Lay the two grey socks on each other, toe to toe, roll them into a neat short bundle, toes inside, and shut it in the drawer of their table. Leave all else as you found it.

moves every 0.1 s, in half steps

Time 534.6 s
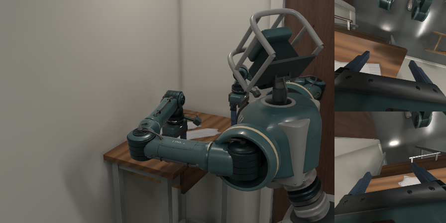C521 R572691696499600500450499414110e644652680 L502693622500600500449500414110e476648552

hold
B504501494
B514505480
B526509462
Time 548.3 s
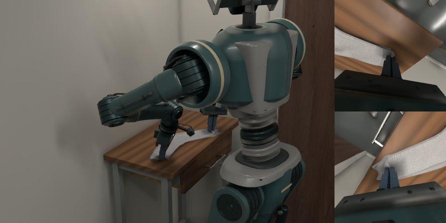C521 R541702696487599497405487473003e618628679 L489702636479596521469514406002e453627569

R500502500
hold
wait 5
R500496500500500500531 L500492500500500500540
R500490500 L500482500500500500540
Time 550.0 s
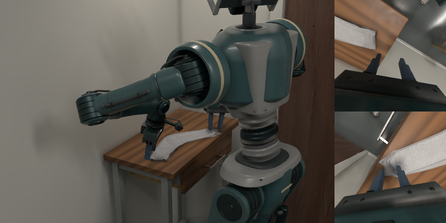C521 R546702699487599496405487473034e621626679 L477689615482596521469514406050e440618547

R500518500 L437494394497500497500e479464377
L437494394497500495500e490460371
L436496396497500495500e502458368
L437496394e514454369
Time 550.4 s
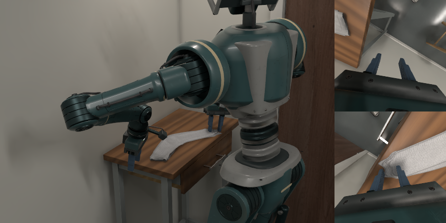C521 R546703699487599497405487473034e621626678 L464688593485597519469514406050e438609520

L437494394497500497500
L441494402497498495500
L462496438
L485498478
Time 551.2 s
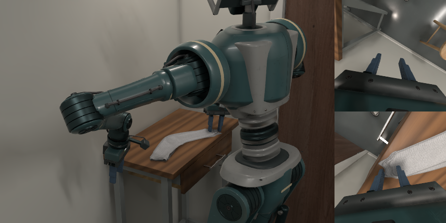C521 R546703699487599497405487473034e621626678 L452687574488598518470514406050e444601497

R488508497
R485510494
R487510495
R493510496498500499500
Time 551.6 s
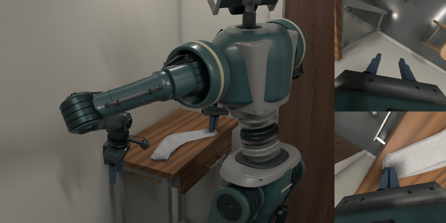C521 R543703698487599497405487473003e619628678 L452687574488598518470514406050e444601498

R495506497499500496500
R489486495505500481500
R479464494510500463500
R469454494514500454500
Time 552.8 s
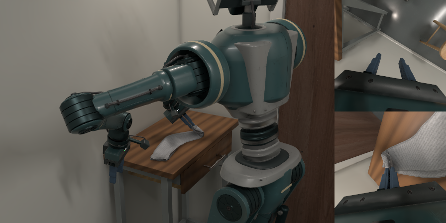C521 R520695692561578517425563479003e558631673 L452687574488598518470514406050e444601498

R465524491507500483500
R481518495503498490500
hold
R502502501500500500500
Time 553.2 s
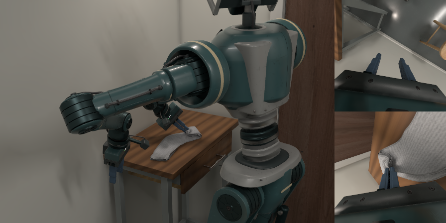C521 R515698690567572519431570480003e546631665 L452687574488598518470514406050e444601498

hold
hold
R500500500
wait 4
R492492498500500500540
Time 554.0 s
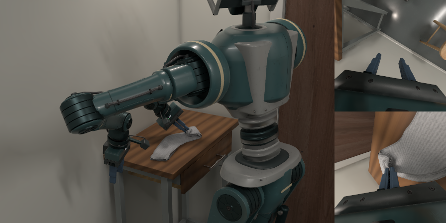C521 R515698690567572519431570480003e547631665 L452687574488598518470514406050e444601498

R485480496500500500540
R475466493500500500540
R470458490498500506536
R477464492494500521500
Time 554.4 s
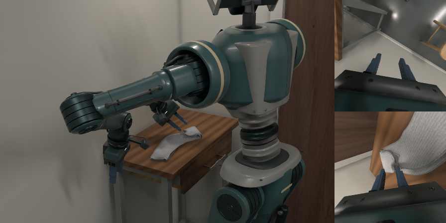C521 R511693689567572519430569480028e544628665 L452687574488598518470514406050e444601498

R490474497490500539500
R507484504485500548500
R521490506484500554500
R541498511483500558500e651510554
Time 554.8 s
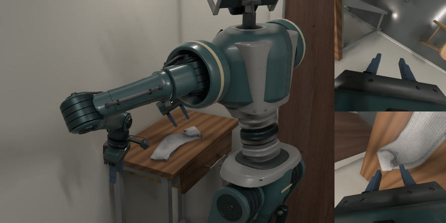C521 R511688689539592511412540475050e564630677 L452687574488598518470514406050e444601498

R562506516482500559500e673504541
R574510519480500559500
R576514518480500559500
R560528514484500554500
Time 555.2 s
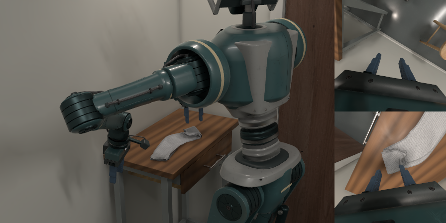C521 R525689693496600499404496473050e601629683 L452687574488598518470514406050e444601498

R535554509489500541500
R502564501493500525500
R475554493496500514500
R469534492498500508500
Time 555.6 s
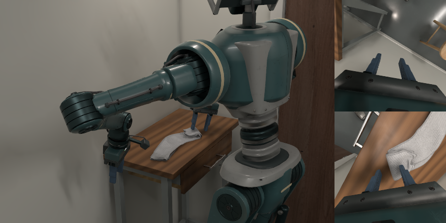C521 R527700693475597493407474474050e612631679 L452687574488598518470514406050e444601498

hold
R496504499500500500500
hold
R500502500
R498502499500500500460
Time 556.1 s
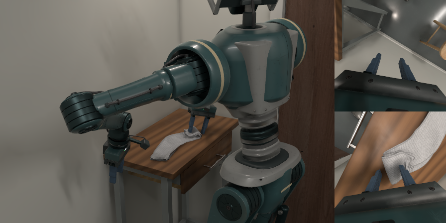C521 R525702693474596493407473474050e610633678 L452687574487598518470514406050e444601498

R494504498500500500460
R488506497500500500460
R485506496500500500460
R486506496
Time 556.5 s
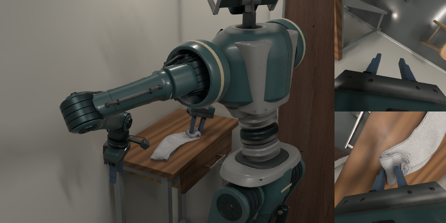C521 R523703692474596493407473474023e608634678 L452687574488598518470514406050e444601498

R488506497
R490506497
R494508498
R496502499501500496500
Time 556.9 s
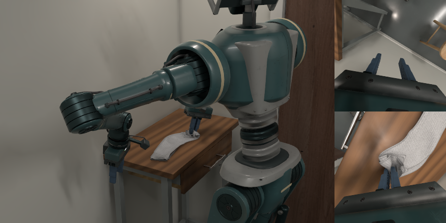C521 R521703692474596493407473474006e606634678 L452687574487598518470514406050e444601498

R494478498505500483500
R490454497509500467500
R486446496513500458500
R485452494514500454500
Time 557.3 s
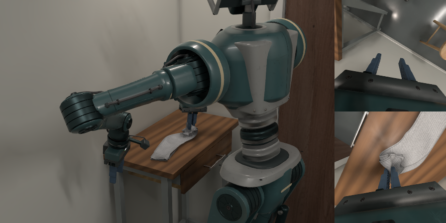C521 R519695691493600498404493473006e597633681 L452687574488598518470514406050e444601498

R483462493515500452500
R481470495515502450500
R477484492515502450500
R472498489515500452500
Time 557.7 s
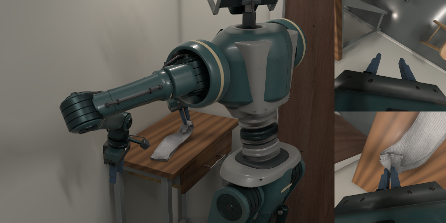C521 R515689689528596508408529474006e574631680 L452687574487598518470513406050e444601498

R468508487513500458500
R466514487511500466500
R468522487506500477500
R468528487504500486500
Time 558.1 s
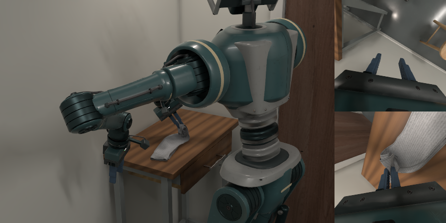C521 R508692686551585514418553477006e553630670 L452687574487598518470514406050e444601498

R470530488503500490500
R472524489504500493500
R483514493
hold
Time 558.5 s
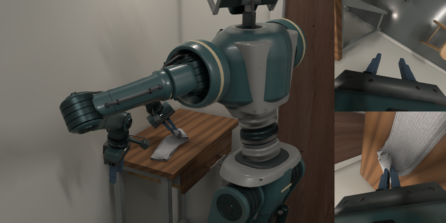C521 R503697684556582516421558478006e542629662 L452687574488598518470514406050e444601498

hold
hold
R497492497500500500540
R491482496500500500540
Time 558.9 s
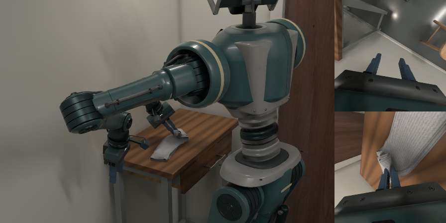C521 R503697684555582516421557478012e543629662 L452687574488598518470514406050e444601498

R483468495500500500540
R477458494498500501539
R479462494493500519500e526488536
R489470495490500539500e571502566
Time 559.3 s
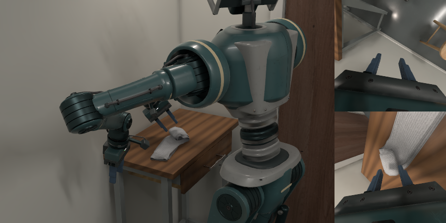C521 R498690683551585514418553477048e543626664 L452687574488598518470514406050e444601498

R506482502487500550500
R514492504484500554500
R528502511481500555500
R543506517481500555500
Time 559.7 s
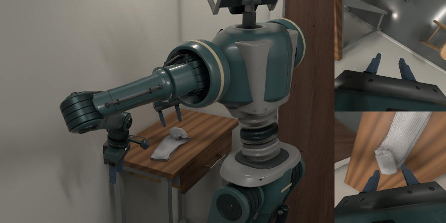C521 R501687684515599504405516473060e567631678 L452687574488598518470514406050e444601498

R554510522483500556500
R553514520484500554500
R540532515487498548500
R521552508490498539500
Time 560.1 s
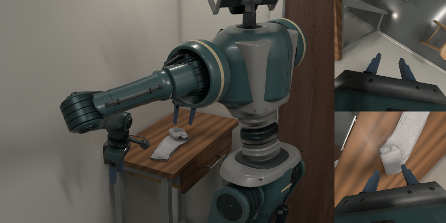C521 R511690688477597494407476473060e598634680 L452687574488598518470514406050e444601498

R498560499491500525500
R483552495495500513500
R481532495498500508500
hold
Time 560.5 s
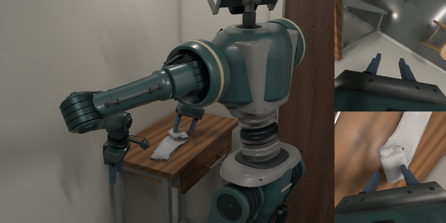C521 R509700688464593490411463475060e601638676 L452687574488598518470514406050e444601498

hold
hold
hold
R494504498500500500460
R488508497500500500460
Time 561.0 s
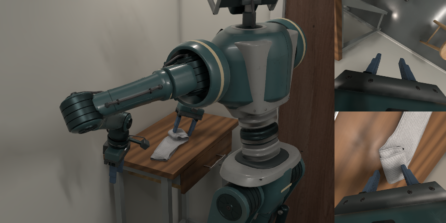C521 R509700688464593490411463475060e601638676 L452687574488598518470514406050e444601498

R483510493500500500460
R483512493500500500460
R483512493499500502460
R485512496499500502490
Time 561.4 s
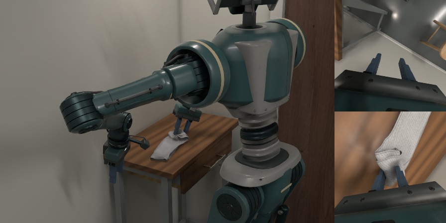C521 R506702687464593490411463475024e598640676 L452687574487598518470514406050e444601498

R490510497500500500490
R498508499501498496491
R497490497507488483490
R501472496513478468493
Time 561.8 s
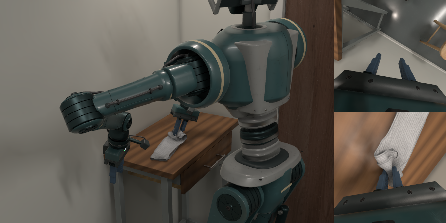C521 R504702686465593490411464473013e594640676 L452687574487598518470514406050e444601498

R499462496516470461494
R496462493520468462494
R494470490522468464495
R495478488523468467495e436476506
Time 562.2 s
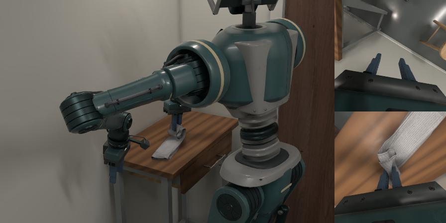C521 R503695685492600498413492452010e581635679 L452687574488598518470514406050e444601498

R494480490523468469495
R492480490523468469500
R491482487525468469500
R491486485528468470500
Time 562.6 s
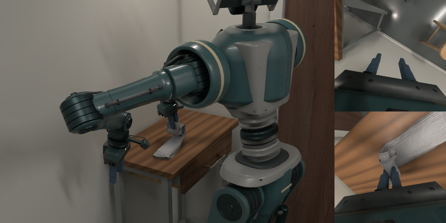C521 R502690682516597518430524432009e568631678 L452687574488598518470514406050e444601498

R490494483530468473500
R491500481531468475500
R489502480533468478500
R487502478532468480500
